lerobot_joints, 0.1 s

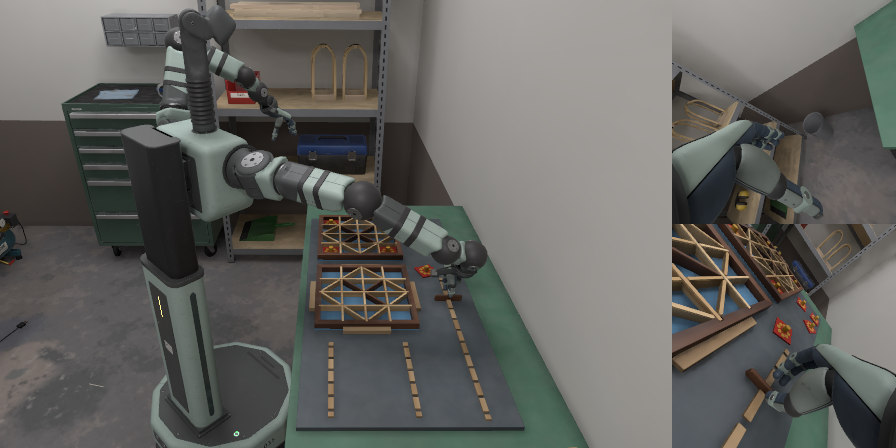R joints 112 76 3 42 -26 -70 -93, 362 -640 47, 1 0 -100, 71 71 1, 16, tips 12 25 105, 19 54 105, 5 54 105, -8 34 56. L joints 161 24 27 124 35 -4 -6, 483 183 253, 0 0 -100, -100 0 0, 81, tips 13 10 103, 18 -89 104, 3 -89 105, -11 -90 102. Torso joints 709. Base. Camera -611 -1163 834, 62 61 -48, 70 -71 1
{"right_j1.pos": 112.4, "right_j2.pos": 76.2, "right_j3.pos": 3.0, "right_j4.pos": 41.5, "right_j5.pos": -25.7, "right_j6.pos": -70.0, "right_j7.pos": -93.1, "right_grip.pos": 20, "right_thumb_x.pos": 12.2, "right_thumb_y.pos": 25.2, "right_thumb_z.pos": 104.5, "right_index_x.pos": 19.5, "right_index_y.pos": 53.5, "right_index_z.pos": 104.9, "right_middle_x.pos": 5.4, "right_middle_y.pos": 53.7, "right_middle_z.pos": 104.9, "right_ring_x.pos": -8.4, "right_ring_y.pos": 33.6, "right_ring_z.pos": 55.6, "left_j1.pos": 161.0, "left_j2.pos": 23.7, "left_j3.pos": 26.9, "left_j4.pos": 123.5, "left_j5.pos": 35.3, "left_j6.pos": -4.2, "left_j7.pos": -6.1, "left_grip.pos": 100, "left_thumb_x.pos": 12.6, "left_thumb_y.pos": 10.3, "left_thumb_z.pos": 103.3, "left_index_x.pos": 17.8, "left_index_y.pos": -89.0, "left_index_z.pos": 104.3, "left_middle_x.pos": 3.4, "left_middle_y.pos": -89.5, "left_middle_z.pos": 105.3, "left_ring_x.pos": -10.6, "left_ring_y.pos": -90.1, "left_ring_z.pos": 102.1, "t1.pos": 708.9, "forward.pos": 0.0, "left.pos": 0.0, "turn_left.pos": 0.0}

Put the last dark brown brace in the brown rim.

{"right_j1.pos": 108.0, "right_j2.pos": 76.2, "right_j3.pos": 7.4, "right_j4.pos": 41.2, "right_j5.pos": -23.6, "right_j6.pos": -69.2, "right_j7.pos": -95.5, "right_grip.pos": 20, "right_thumb_x.pos": 12.3, "right_thumb_y.pos": 25.0, "right_thumb_z.pos": 104.5, "right_index_x.pos": 19.3, "right_index_y.pos": 53.5, "right_index_z.pos": 104.9, "right_middle_x.pos": 5.4, "right_middle_y.pos": 53.1, "right_middle_z.pos": 104.9, "right_ring_x.pos": -8.4, "right_ring_y.pos": 33.7, "right_ring_z.pos": 55.0, "left_j1.pos": 161.0, "left_j2.pos": 23.7, "left_j3.pos": 26.9, "left_j4.pos": 123.5, "left_j5.pos": 35.3, "left_j6.pos": -4.2, "left_j7.pos": -6.1, "left_grip.pos": 100, "left_thumb_x.pos": 12.6, "left_thumb_y.pos": 10.3, "left_thumb_z.pos": 103.3, "left_index_x.pos": 17.8, "left_index_y.pos": -89.0, "left_index_z.pos": 104.3, "left_middle_x.pos": 3.4, "left_middle_y.pos": -89.5, "left_middle_z.pos": 105.3, "left_ring_x.pos": -10.6, "left_ring_y.pos": -90.1, "left_ring_z.pos": 102.1, "t1.pos": 708.9, "forward.pos": 0.0, "left.pos": 0.0, "turn_left.pos": 0.0}
